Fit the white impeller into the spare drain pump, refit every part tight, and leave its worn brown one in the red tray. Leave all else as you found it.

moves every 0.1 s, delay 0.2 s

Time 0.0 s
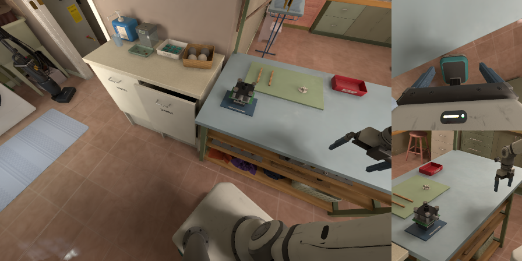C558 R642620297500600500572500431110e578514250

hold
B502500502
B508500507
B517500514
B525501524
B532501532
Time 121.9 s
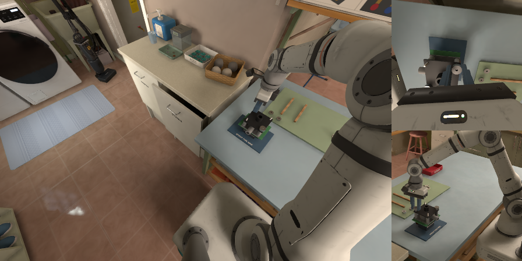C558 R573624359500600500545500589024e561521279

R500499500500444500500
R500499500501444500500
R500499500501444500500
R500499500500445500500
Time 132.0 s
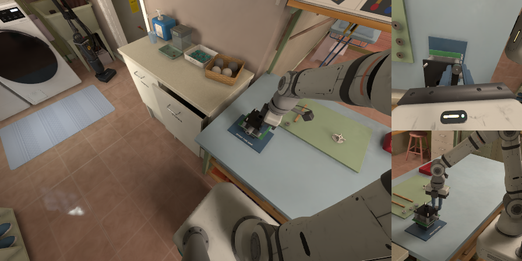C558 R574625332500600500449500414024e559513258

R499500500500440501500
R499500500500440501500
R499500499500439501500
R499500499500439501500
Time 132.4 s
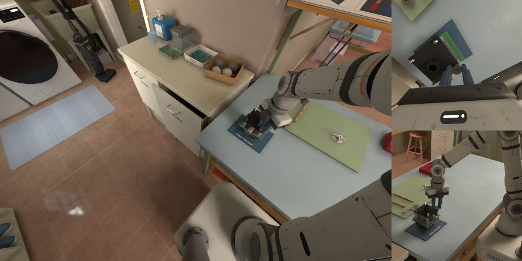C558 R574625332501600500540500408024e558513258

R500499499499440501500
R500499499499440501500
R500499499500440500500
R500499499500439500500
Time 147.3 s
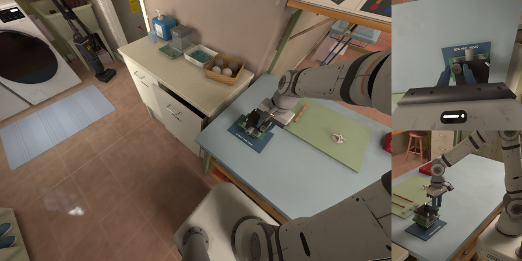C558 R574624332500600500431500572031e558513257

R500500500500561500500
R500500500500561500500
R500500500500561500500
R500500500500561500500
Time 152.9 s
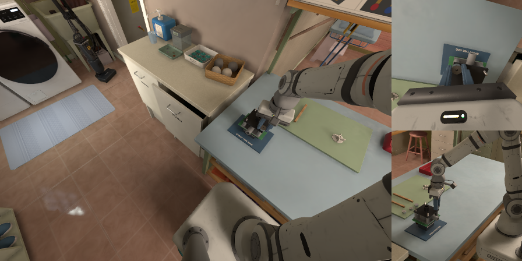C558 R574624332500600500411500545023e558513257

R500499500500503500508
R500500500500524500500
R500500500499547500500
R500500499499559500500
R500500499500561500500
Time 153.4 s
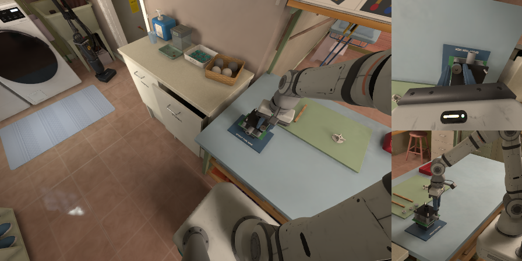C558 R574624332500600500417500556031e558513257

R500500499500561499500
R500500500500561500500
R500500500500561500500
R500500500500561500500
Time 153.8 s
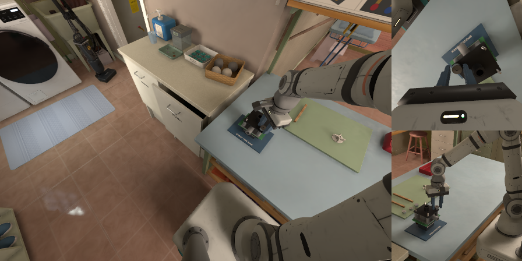C558 R574624332500600500490500599031e558513257

R500500500499561500500
R500500500499561500500
R500500500500561500500
R500500499500561500500
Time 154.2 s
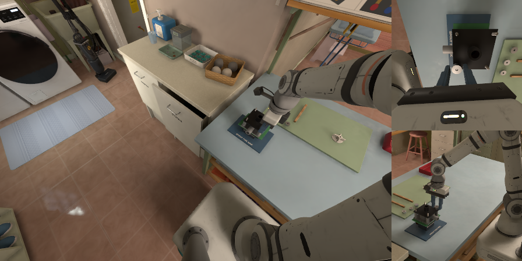C558 R574624332500600500571500571031e559513257

R500500500500561500500
R500500500500561500500
R500499500500561500500
R500499500500561500500
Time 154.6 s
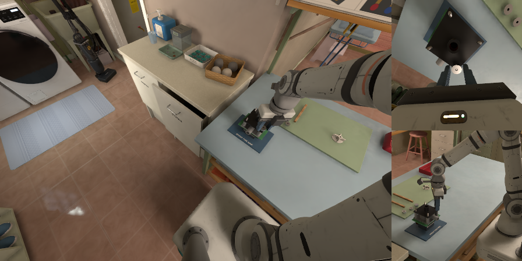C558 R574624332500600500599500490031e559513257

R500500500500561500500
R500500500500561500500
R500500500500561500500
R500500500500561500500
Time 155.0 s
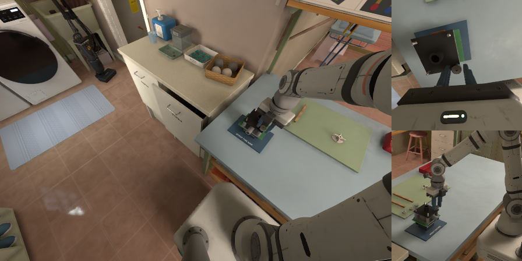C558 R574624332500600500555500416031e558513257

R500500500500561500500
R500500500500561500500
R500499500500561500500
R500500500500561500500
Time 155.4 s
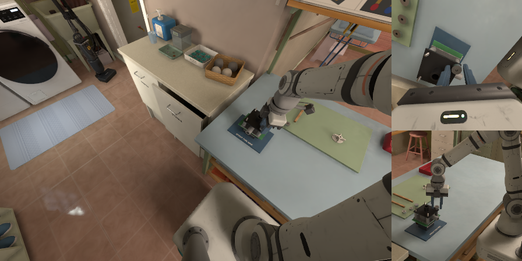C558 R574624332500600500470500405031e558513257

R500500500500561500500
R500500500499557500489
R500499500500536500500
hold
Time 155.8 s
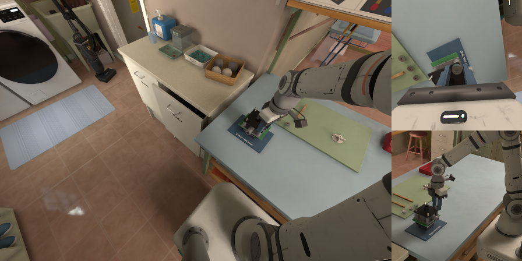C558 R574624332500600500407500463031e558513257

hold
R500500500500496500500
R500500500499475500500
R500500500500453500500
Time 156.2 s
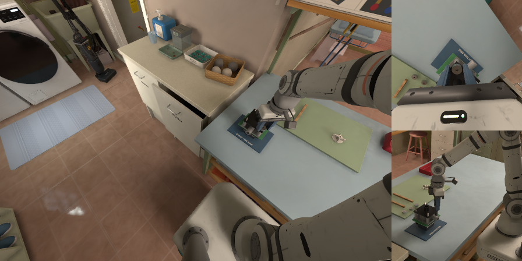C558 R574624332500600500400500494031e558513257

R500500500500442500500
R500500500500440500500
R500500500500439500500
R500500500500439500500
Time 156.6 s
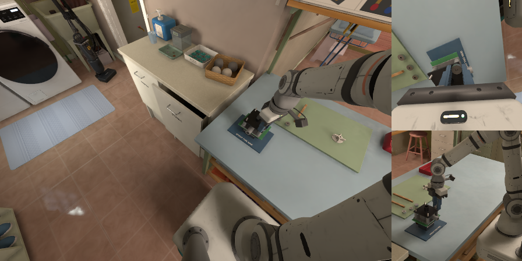C558 R574624332500600500419500442024e558513257

R500500500500439500500
R500500500500439500500
R500500500500439500500
R500500500500439500500
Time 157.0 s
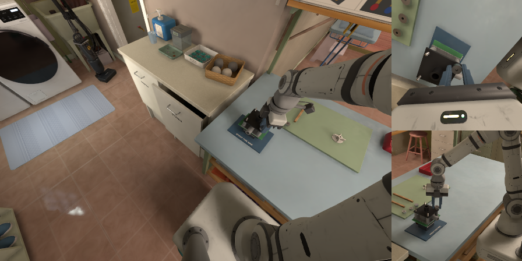C558 R574624332500600500493500400024e558513257

R500500500500439500500
R500500499500439500500
R500500499500439500500
R500500499499439500500
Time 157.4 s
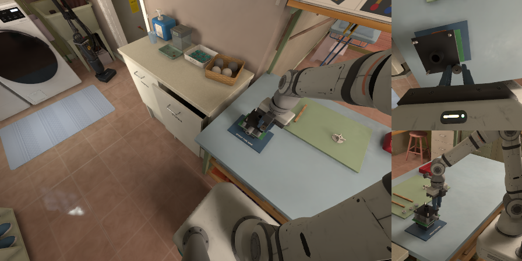C558 R574624332500600500573500432024e558513257

R500500499499439500500
R500499499500439501500
R500499499500439501500
R500499499500439500500
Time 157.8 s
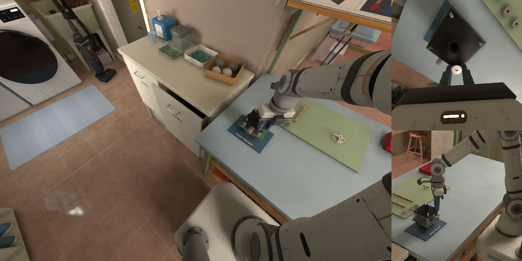C558 R574624332500600500599500514024e558513257

R500499499500439500500
R500499499499440500500
R500498499499440500500
R500498500500439500500
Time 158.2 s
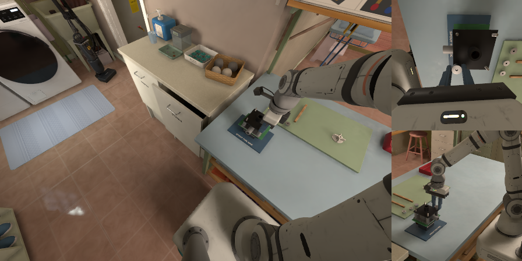C558 R574624332500600500552500585024e558513257

R500498500500439500500
R500498500500439500500
R500498500500439500500
R500498500500443500500
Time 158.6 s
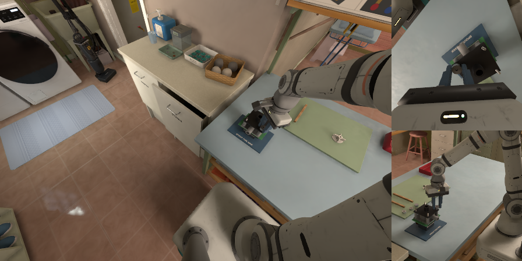C558 R574624332500600500467500595024e558513257

R500498500500464500500
R500498500500486500500
hold
hold
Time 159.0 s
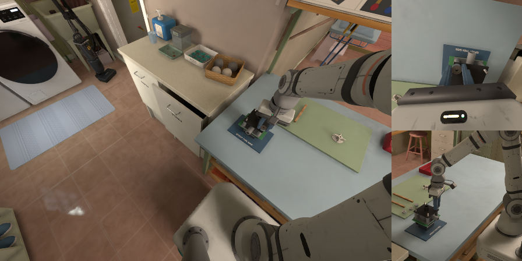C558 R574624332500600500412500547024e558513257

R500499500500500500510
R500500500500503500507
R500500500500521500500
R500501500500541500500
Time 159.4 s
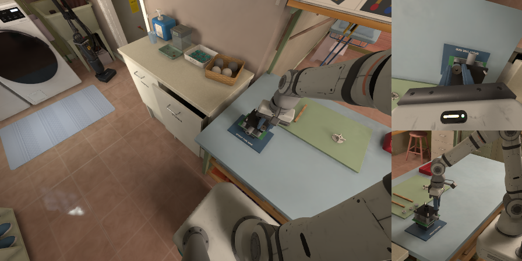C558 R574624332500600500411500545027e558513257

R500500499500552500500
R500500499499554500500
R500500500500554500500
R500500500500554500500
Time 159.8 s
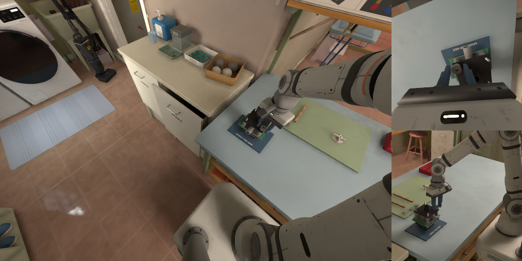C558 R574624332500600500451500587031e558513257

R500500500500554500500
R500500500500554500500
R500500500500554500500
R500500500500554500500
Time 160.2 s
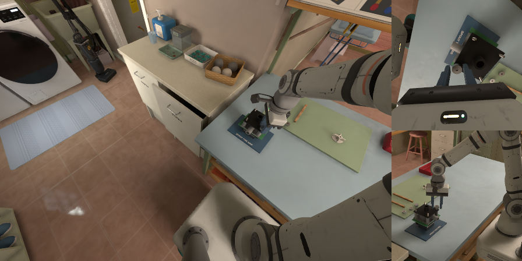C558 R574624332500600500518500598031e558513257

R500499500500554500500
R500500500499554500500
R500500500499554500500
R500500500500554500500
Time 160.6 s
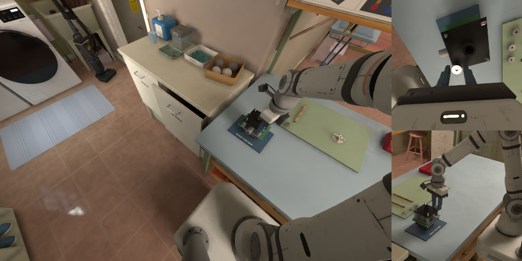C558 R574624332500600500587500549031e558513257

R500499500500554500500
R500499499500551500489
R500500500500532500500
hold
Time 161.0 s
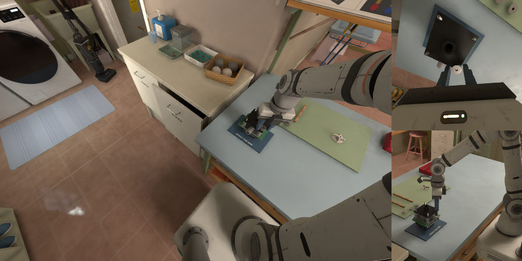C558 R574624332500600500598500482031e558513257

hold
R500500500500496500500
R500500500500475500500
R500500500500452500500
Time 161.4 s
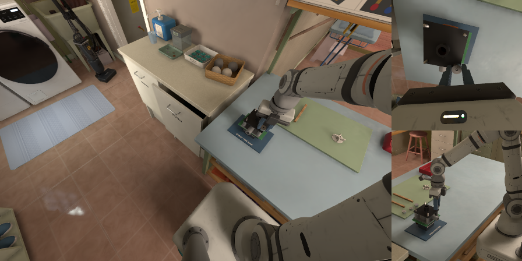C558 R574624332500600500590500456024e558513257

R500500500500441500500
R500499500500439500500
R500499500500438500500
R500499500500438500500
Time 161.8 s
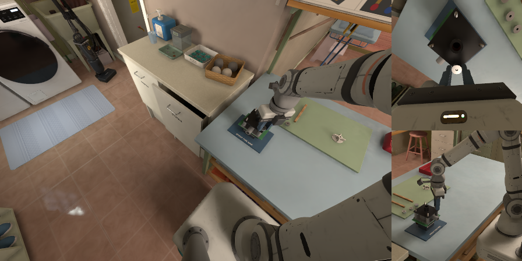C558 R574624332500600500598500521024e558513257

R500499500500439500500
R500499500500439500500
R500499500500438501500
R500499499500438501500
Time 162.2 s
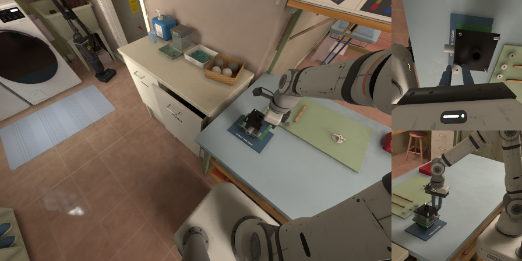C558 R574624332500600500544500590024e558513257

R500500500500439500500
R500500500500439500500
R500499500500438500500
R500499500500442500500
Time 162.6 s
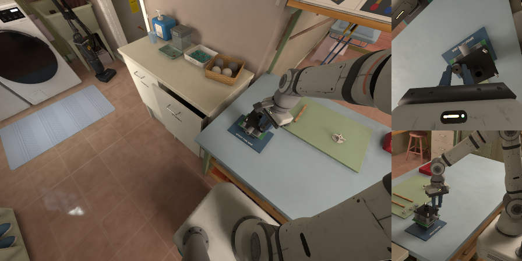C558 R574623332500600500458501591024e558513257

R500499500500463500500
hold
hold
hold
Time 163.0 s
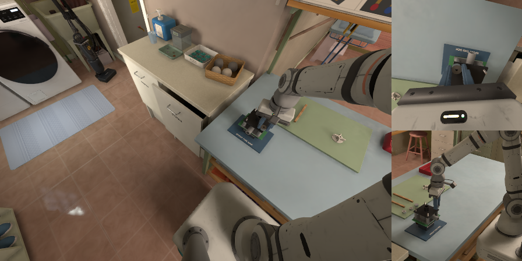C558 R574623332501600500412501547024e558513257

R500493499
R501486500
R505482503
R511484507500501501500
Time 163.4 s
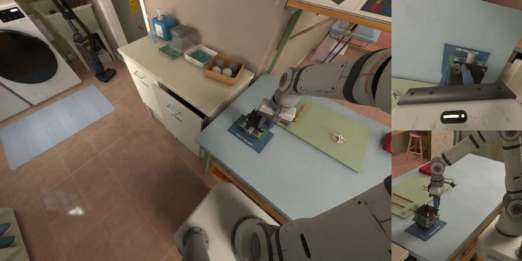C558 R574621332501600500411501546024e558513256

R524490516500511501500
R537497524500522500500
R544504529500534499500
R545509530500541499500
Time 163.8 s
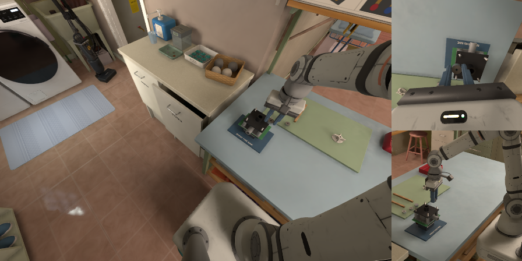C558 R581616337500600500416500555024e560513257

R545512529500544499500
R544515529500545499500
R543519528501546499500
R542523527501546499500
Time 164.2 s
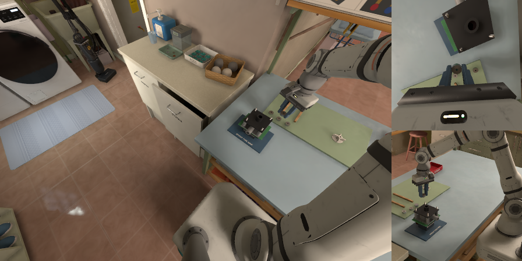C558 R600620349500600499461501592024e568518271

R540527526500545500500
R537531525500544500500
R531537521500538499500
R525539516501529499500
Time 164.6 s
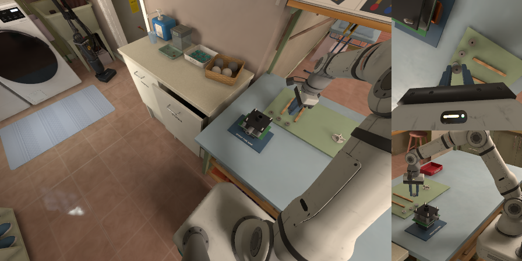C558 R618630360499600499526501597024e579528285

R515537510501516499500
R507531505
R502521501500501500500
R500513499
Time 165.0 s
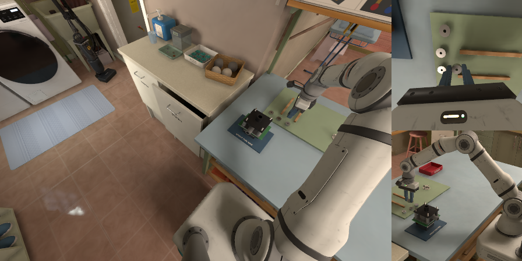C558 R627644366500600500557500582024e588540295

R500506500
hold
hold
R499501500
